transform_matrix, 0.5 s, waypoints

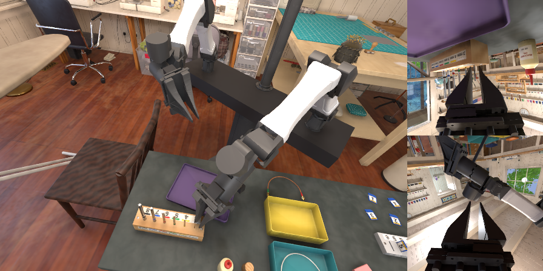R 541 67 221, 21 98 -7, -95 22 21, 17. L 670 237 54, 81 -4 -59, 5 100 0, 14. Camera 821 329 547, -55 -43 -72, -69 72 9
right matrix: -0.217 -0.954 0.208 0.541 -0.028 0.219 0.975 0.067 -0.976 0.206 -0.074 0.221; gripper: 0.017
left matrix: -0.587 0.047 0.808 0.670 0.027 0.999 -0.038 0.237 -0.809 0.000 -0.588 0.054; gripper: 0.014

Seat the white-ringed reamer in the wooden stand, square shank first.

right matrix: -0.192 -0.958 0.212 0.491 -0.016 0.219 0.976 0.028 -0.981 0.184 -0.057 0.234; gripper: 0.075
left matrix: -0.574 0.042 0.817 0.602 0.023 0.999 -0.035 0.241 -0.818 -0.001 -0.575 0.127; gripper: 0.075
